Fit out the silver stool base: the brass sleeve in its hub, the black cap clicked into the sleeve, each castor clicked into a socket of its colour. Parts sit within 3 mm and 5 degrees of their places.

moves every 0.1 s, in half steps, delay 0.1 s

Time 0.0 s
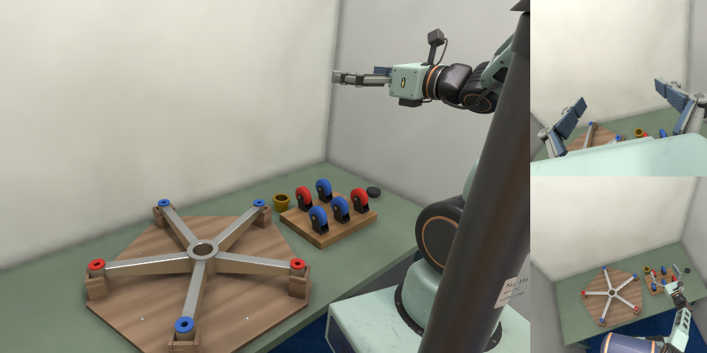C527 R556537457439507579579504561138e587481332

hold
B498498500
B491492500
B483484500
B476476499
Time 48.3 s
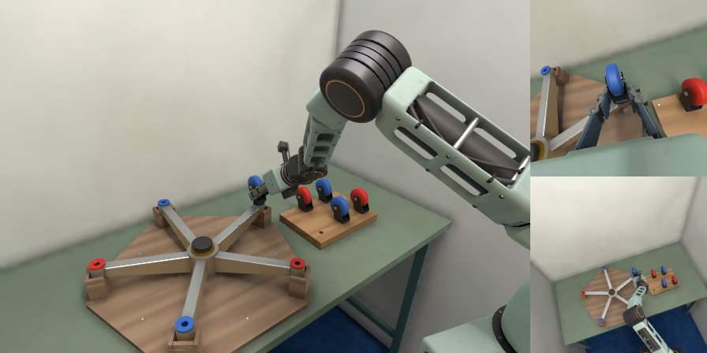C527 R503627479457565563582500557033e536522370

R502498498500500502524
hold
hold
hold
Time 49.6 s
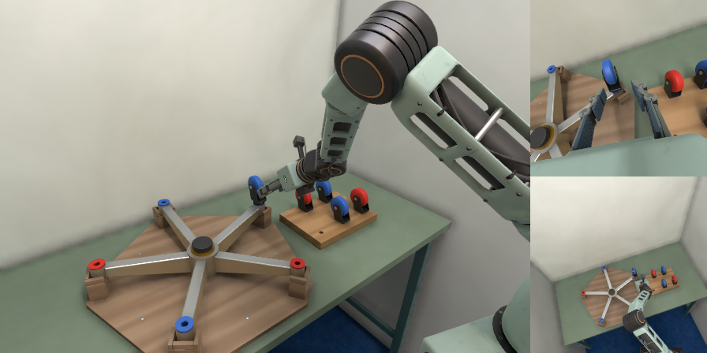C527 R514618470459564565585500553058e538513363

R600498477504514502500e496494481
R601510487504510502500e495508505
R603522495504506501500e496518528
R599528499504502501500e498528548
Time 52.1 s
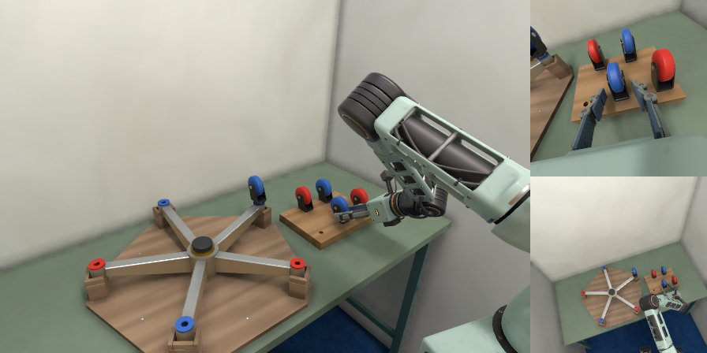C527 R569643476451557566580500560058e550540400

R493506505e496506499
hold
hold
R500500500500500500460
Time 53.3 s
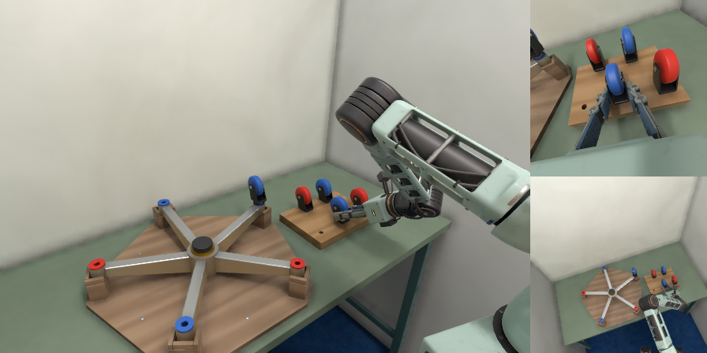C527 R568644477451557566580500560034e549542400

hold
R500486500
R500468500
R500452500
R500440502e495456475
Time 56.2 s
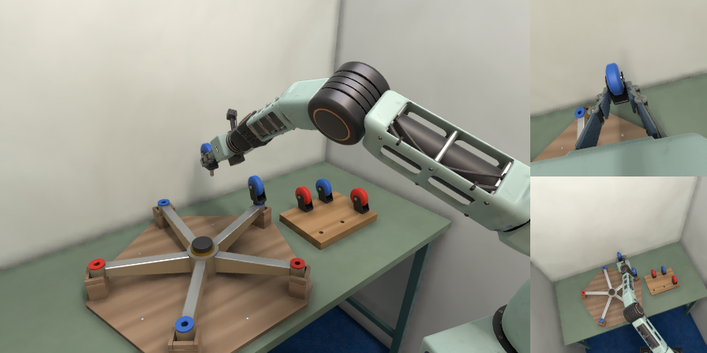C527 R463608496452558566581500559033e532534376

R407508454502494502500
R411510454502494502500
R417514457500494500500
R428518463
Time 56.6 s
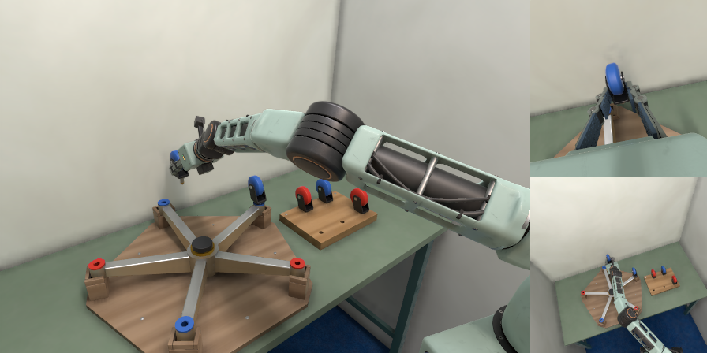C527 R442610486449557564578500562033e524546370

R451520474500498502500
R472520484
R489510494
R496504499
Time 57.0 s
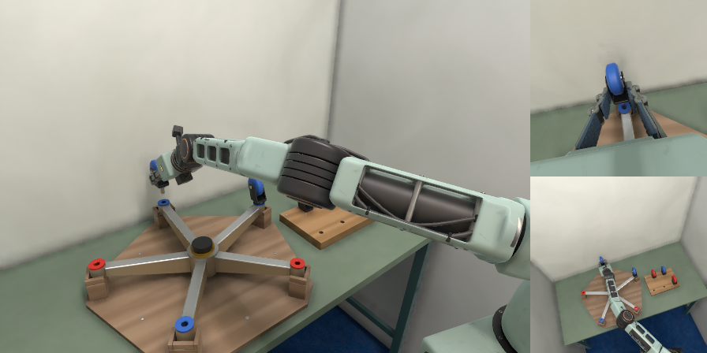C527 R431614480448558563577500564033e521557369

hold
hold
hold
hold
R506510497
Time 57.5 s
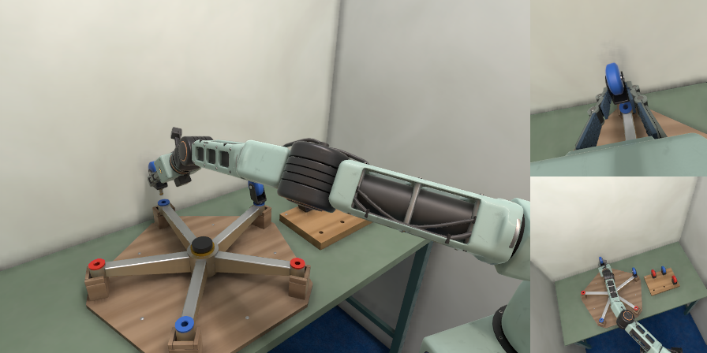C527 R430615480448558563577500564033e521558369

R511522493
R507524495
R502520498
R502520500
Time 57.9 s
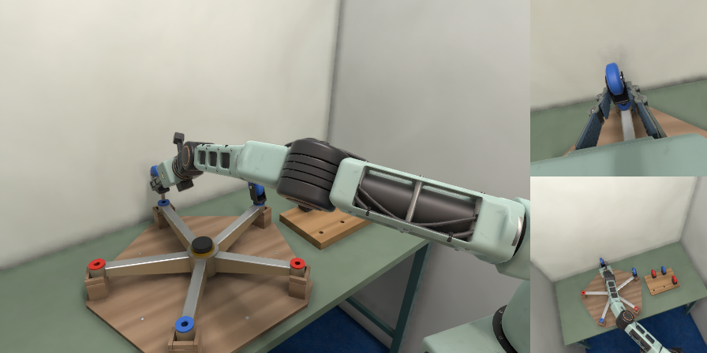C527 R431618479448558563577501564033e521557368

R502522500
R500524500
R502528500
R502530498498500498500
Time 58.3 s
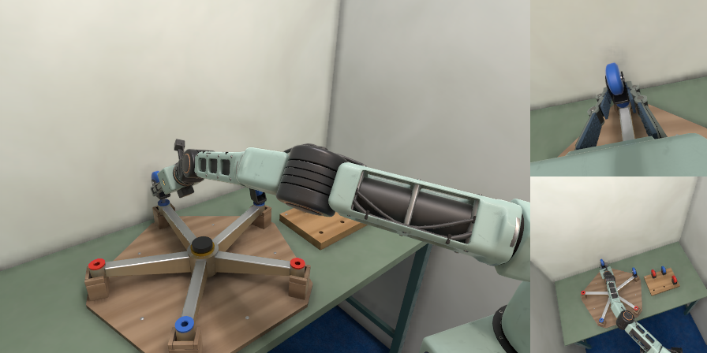C527 R431623479448558563577500564034e521560369

R502530498496500498500
R504540499495500495500
R504554499493500493500
R506568499489500491500
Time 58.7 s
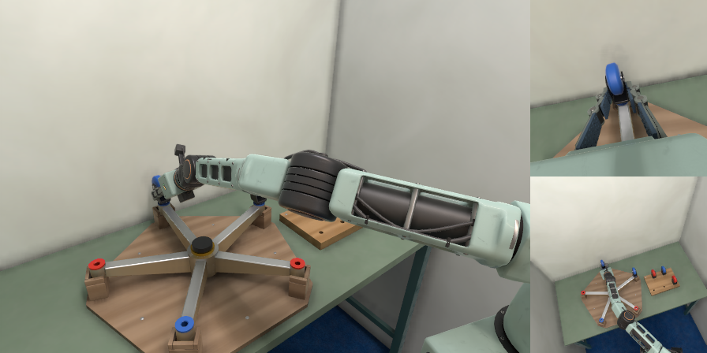C527 R431626479448558563577500564034e521563370

R508582499487500490500
R508586499
R493514505498500498500
hold
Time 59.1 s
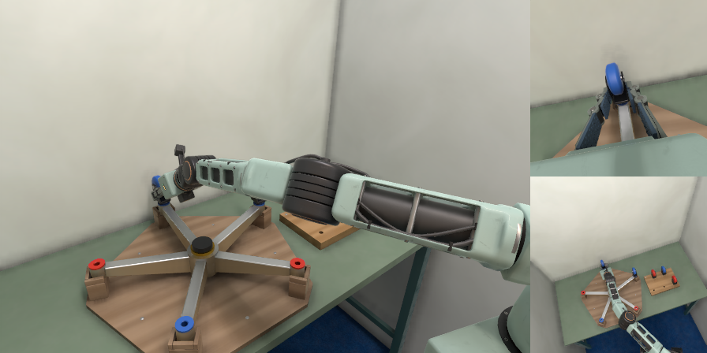C527 R431626479448558563577500564033e522566371

R493514505
hold
hold
hold
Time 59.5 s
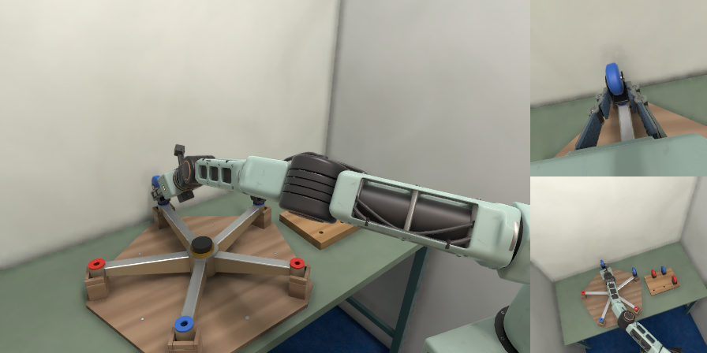C527 R431626479448558563577500564033e521564370

R496514503
R498512502
hold
R500510500
hold
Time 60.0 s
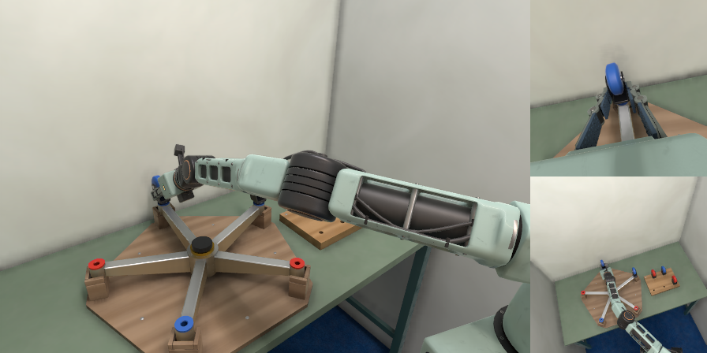C527 R431626479448558563577500564033e521563370

R502510500500500500500
hold
R502506500
R502502500502500502500
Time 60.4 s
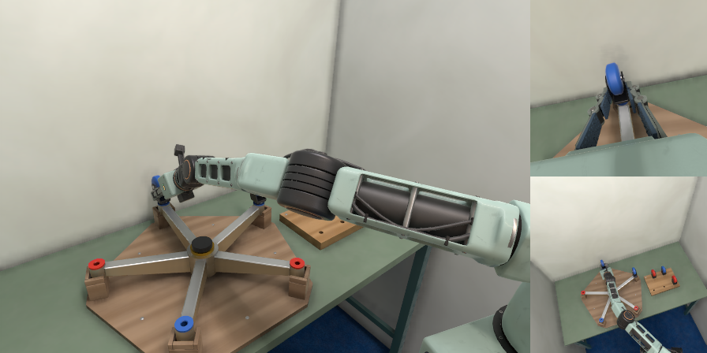C527 R431626479448558563577500564033e521562370

R502500500
hold
hold
R500500500502500500524
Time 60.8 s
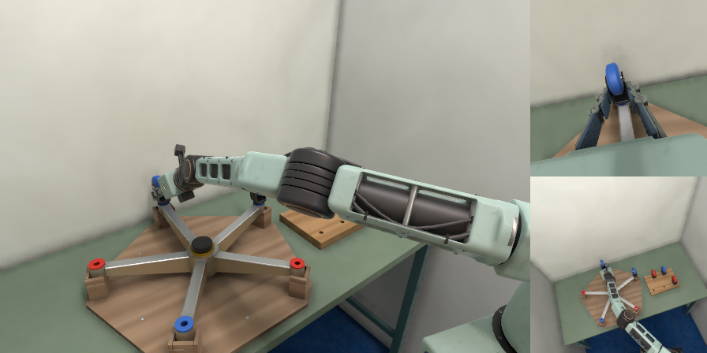C527 R431626479447558563577500564033e521561370

hold
hold
hold
hold
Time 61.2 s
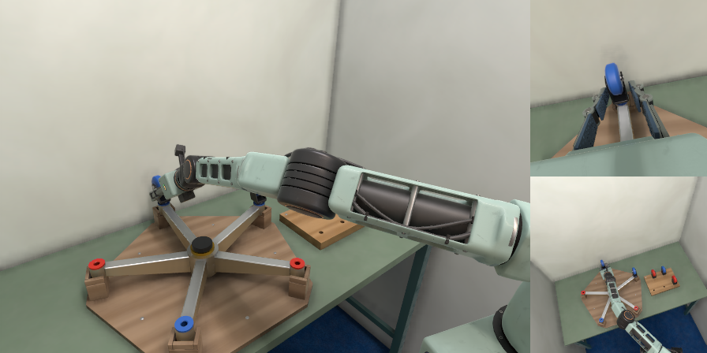C527 R431626479448557563577500564054e521562370

hold
R506494497
R518480486
R525470479
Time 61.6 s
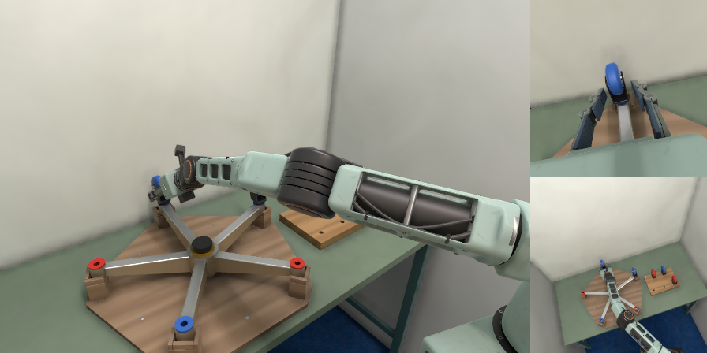C527 R432626479447557563577500564058e521560369

R527472477
R530480484500502500500
R532480486
R534484486498502500500
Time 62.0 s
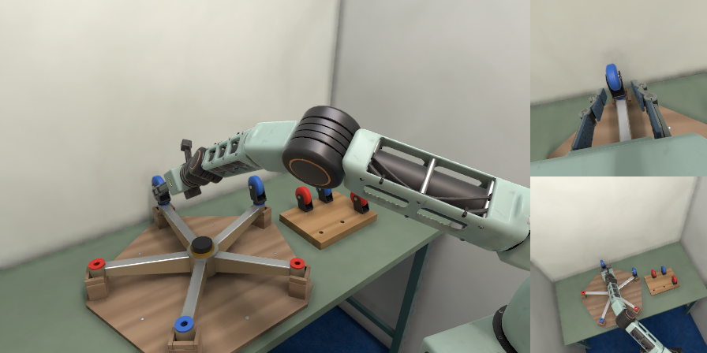C527 R437620474447557564577500564058e524544368

R538484487e560428554
R542480485498500498500e574430566
R542474485e569440547
R546478484e553450525
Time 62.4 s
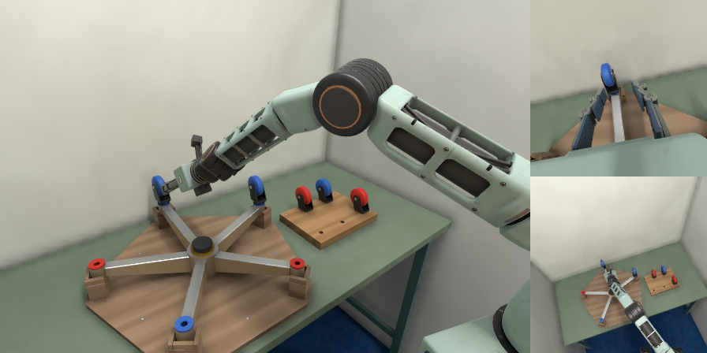C527 R445616471448557564578500563058e537528379

R554482485496500499500
R578480488
R600480491
R609482496496500498500
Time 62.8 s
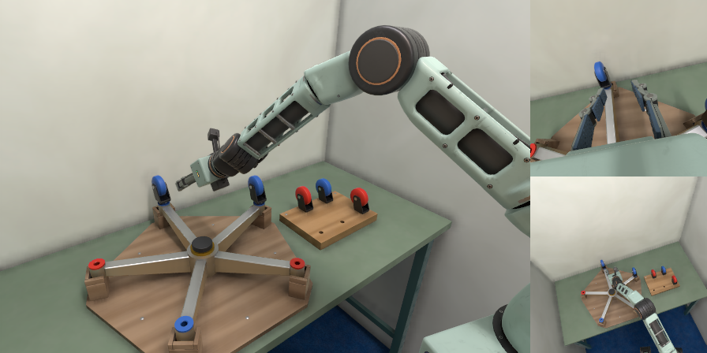C527 R458612467449558563578500563058e550516384

R609488500
R610496504496502498500
R612500510496502498500
R613502515496502498500
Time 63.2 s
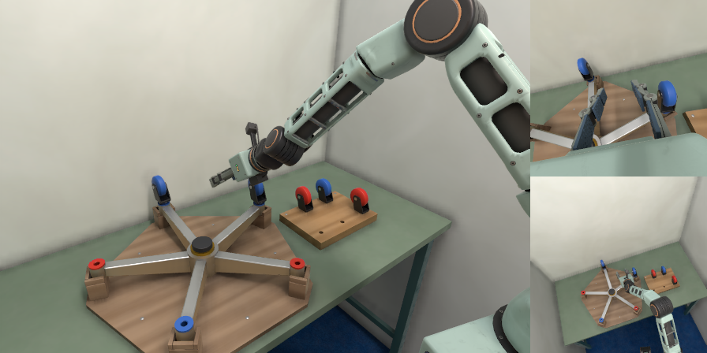C527 R482608466449559563578500563058e569505389

R613504517496502498500
R611506516496502498500e578484508
R609510518496502498500e578490508
R610510520496502498500e582496509
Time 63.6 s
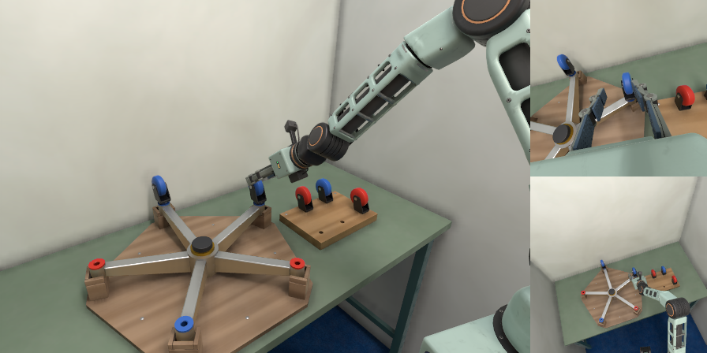C527 R507609469451562562578500562058e588501391

R610512522e584500509
R610514522498502498500
R608514522496502498500
R608516522
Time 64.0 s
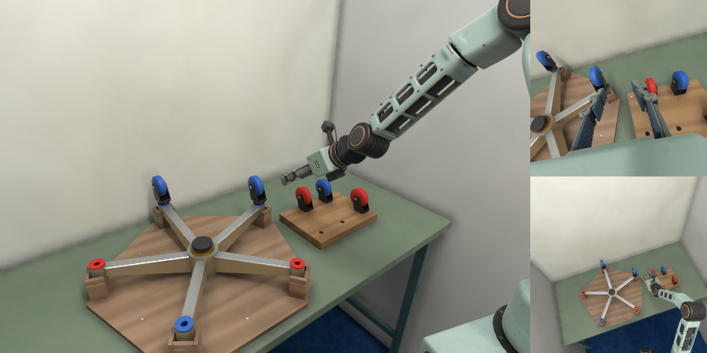C527 R531611473453563561579499561058e606500393

R608516522498500500500
R606520520498502498500
R606522522498502498500
R606528522
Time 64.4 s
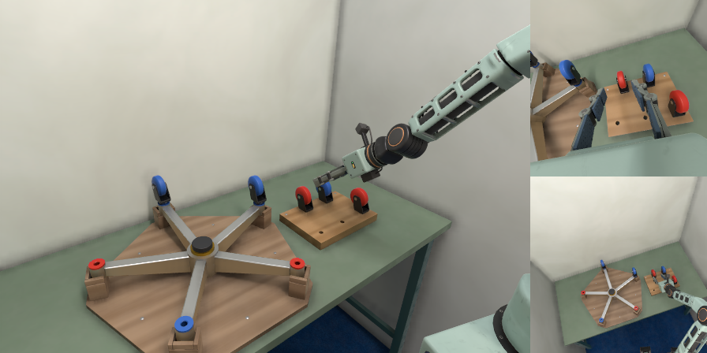C527 R554615478455565561580500560058e626504393

R606532524498502500500
R602538523498502498500
R594546520
R580558518498502498500
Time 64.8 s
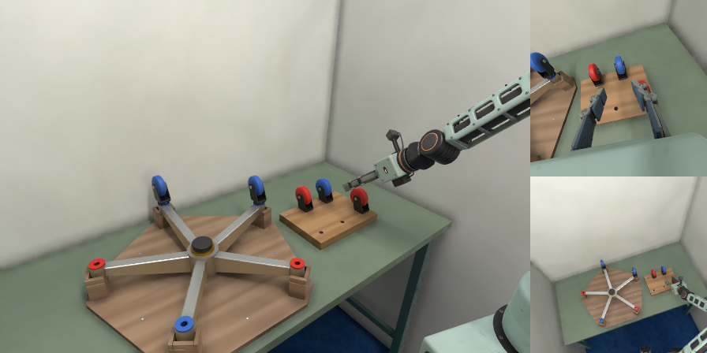C527 R577622482456567560580500560058e646514392

R560562516
R533552510
R516536504
R502518500
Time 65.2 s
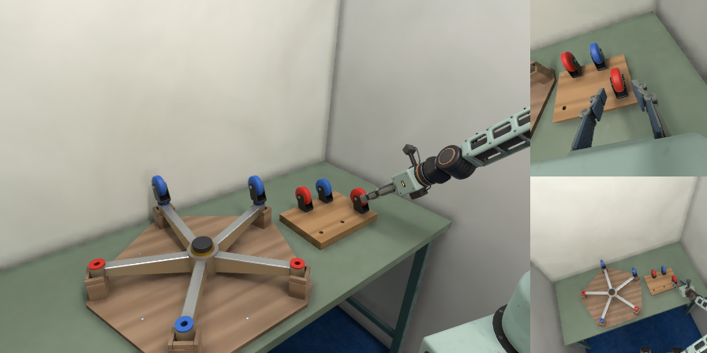C527 R591634485456568559580500559058e657526393

R498506500
hold
hold
R488522513
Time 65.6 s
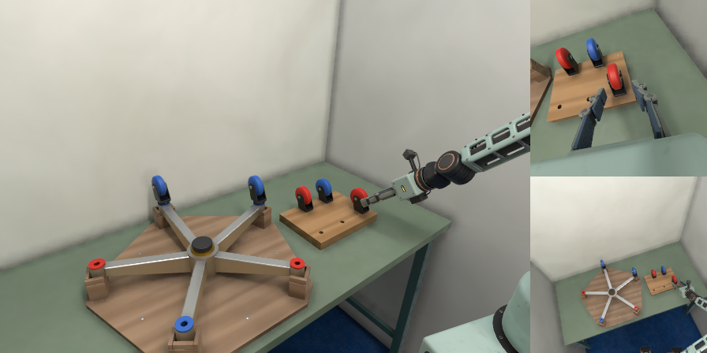C527 R591637485457568559581500559058e657528394

R475542521498498500500
R475544523e477532535
R483528520e481520526
R490514513e488510515
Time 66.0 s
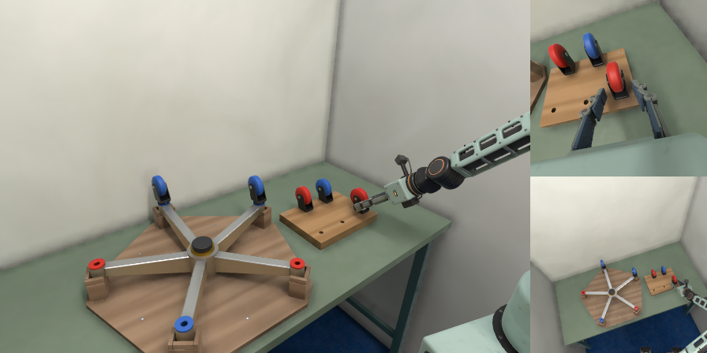C527 R587643489456568558580500560058e654533399

Re493504507
R500500500
hold
R500500500500500500460
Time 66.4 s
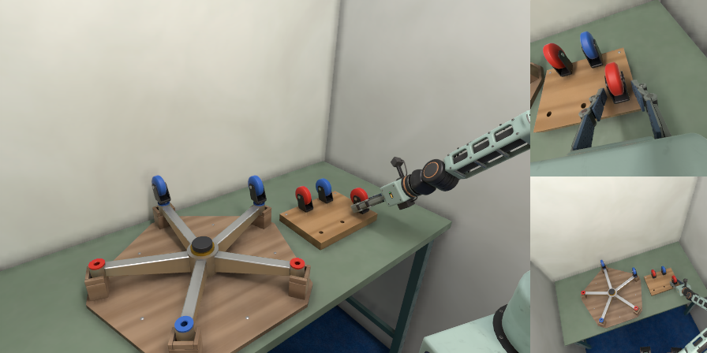C527 R586645491456568559580500560058e653535401

R500500500500500500460
R500500500500500500460
R500500500500500500460
R500500500500500500461
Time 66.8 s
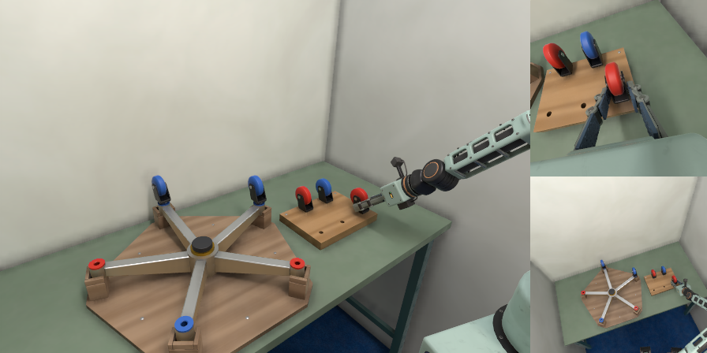C527 R586645491456568559580500560034e653535401

hold
hold
hold
hold
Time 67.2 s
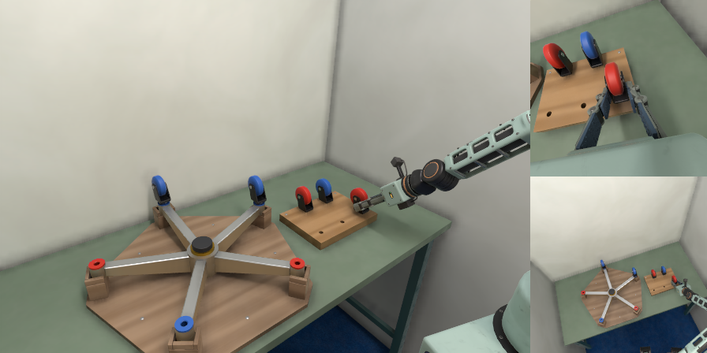C527 R586645491456568559580500560034e653535401

hold
R500486500
R500470500
R500452500
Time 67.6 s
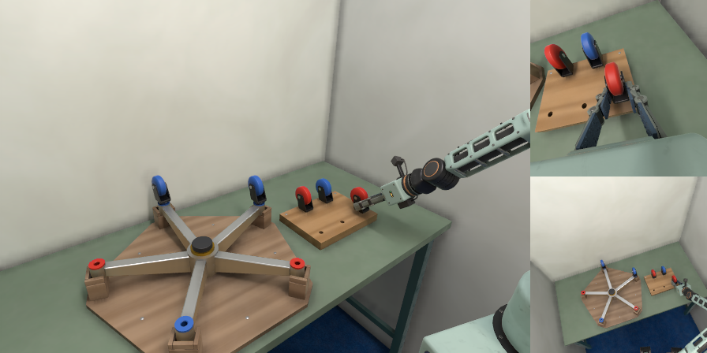C527 R586643491456568559580500560034e653534401

R497442496502496500500
R477440473502490500500
R456442448500484500500
R444452430500478500500
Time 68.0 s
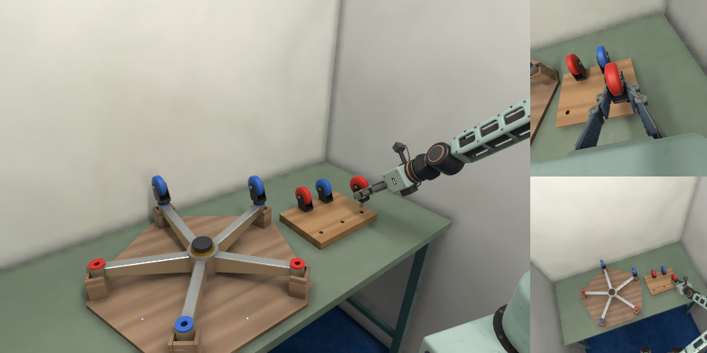C527 R583632487454568557577500564034e653526396

R441464424500476502500
R440472420500474502500
R438474419500472500500
R438476419500472500500
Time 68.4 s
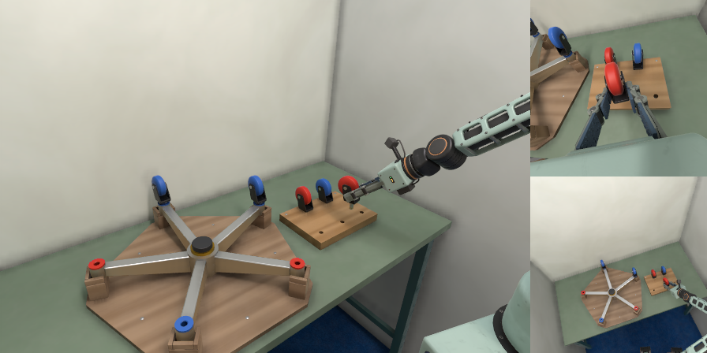C527 R570624470444568547564500577034e654519390

R438478419500472502500
R436478419500472502500
R436478419500472500500
R436480417498472500500
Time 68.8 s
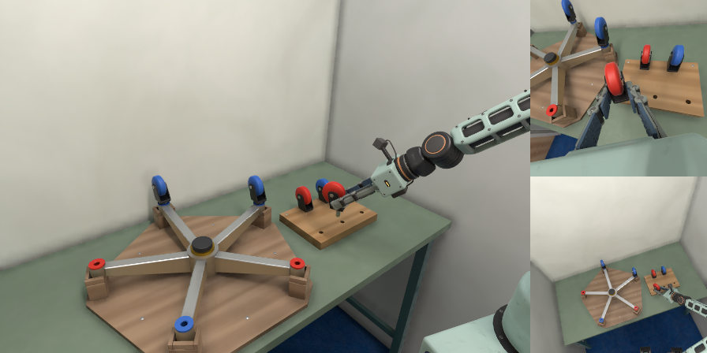C527 R556619452436568534547500588034e655517387

R438482419498472502500e502504502
R440482420500472502500e499506506
R438482419500474500500e489498509
R436484417500474500500e478494511
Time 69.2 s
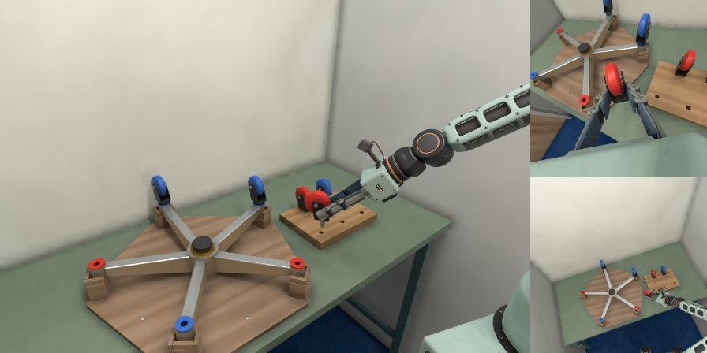C527 R542615434430569520528500596034e653515387

R436486417500476502500
R443490426500480502500
R450494435500484500500
R464502453498490500500
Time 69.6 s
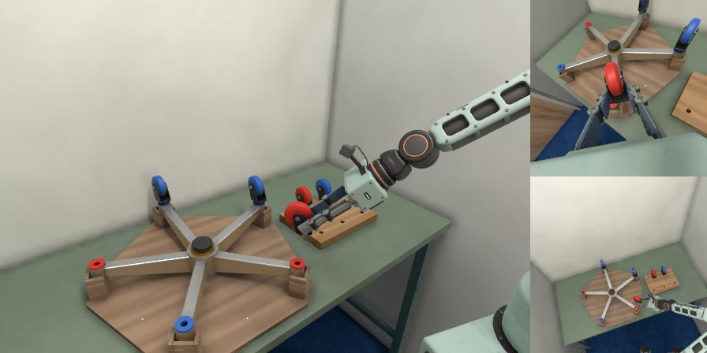C527 R529613417428569509512500599034e647512390

R480508471
R492506487
hold
hold
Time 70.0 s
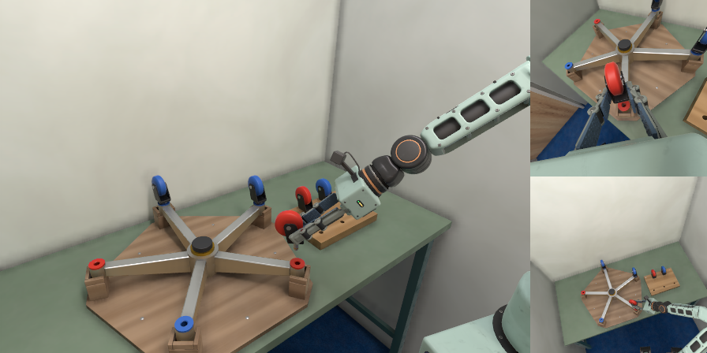C527 R525614412428569506509501600034e641510392

hold
R504510499
R507522495
R507526493
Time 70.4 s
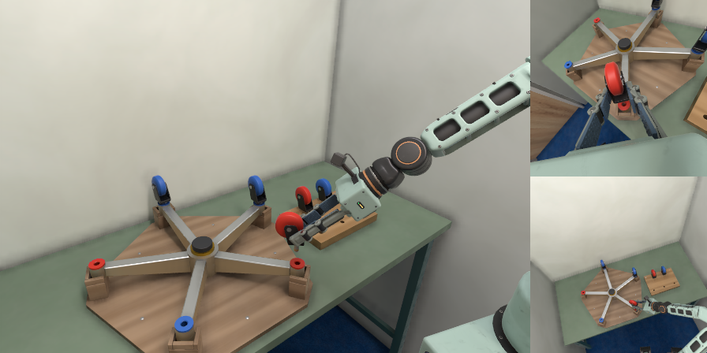C527 R525616411428569506509501600034e641511392

R507526493
R505526495
R502524498
R502522500
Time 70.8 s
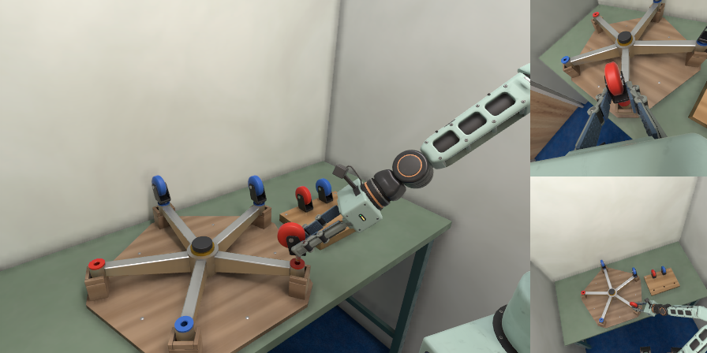C527 R526621410427569506509501600034e640514395

R502522500
R500524498
R501530496
R502524496498498498500
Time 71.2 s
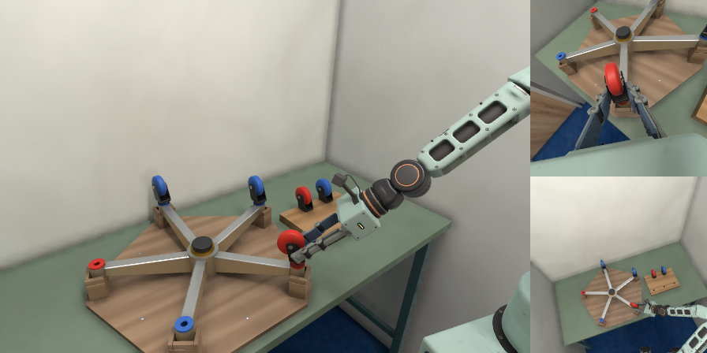C527 R526627410427568507509500600034e639516398

R503520494
R503520492497500496500
R503528492495500493500
R503534490493498491500
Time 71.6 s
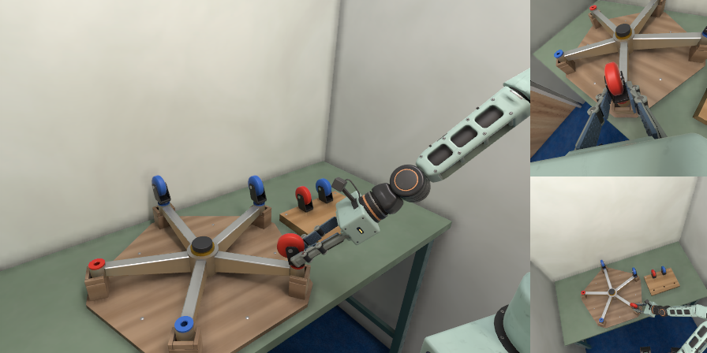C527 R526628410427568506509500600034e638518400

R504540488
R504542488493500489500
R498502504500500500500
hold
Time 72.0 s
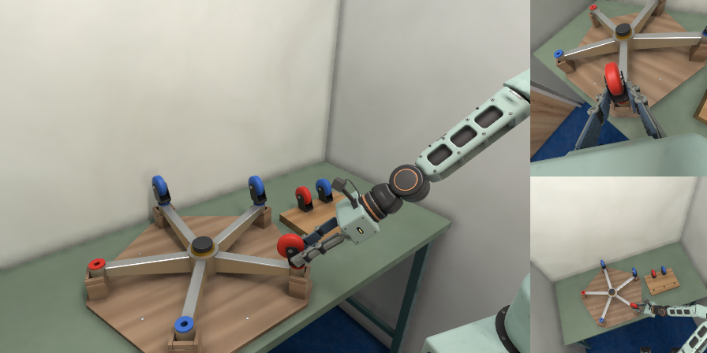C527 R526628410427568506508500600034e637519401

hold
hold
hold
R498504502
